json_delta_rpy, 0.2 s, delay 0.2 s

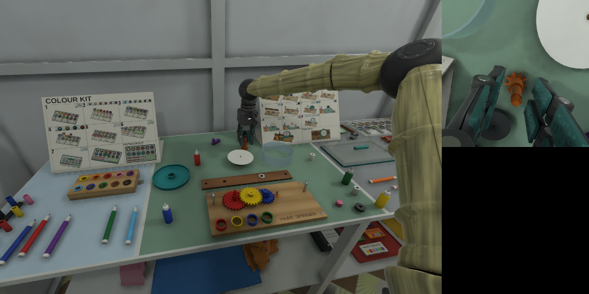R 866 -296 852, 0 0 -100, 4 100 0, 36. Base. Camera 138 -20 1305, 82 -18 -54, -21 -98 0

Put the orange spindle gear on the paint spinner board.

{"arm": {"position": {"x": -0.9, "y": 0.0, "z": -2.7}, "rotation": {"roll": -0.1, "pitch": -0.4, "yaw": 0.0}}}
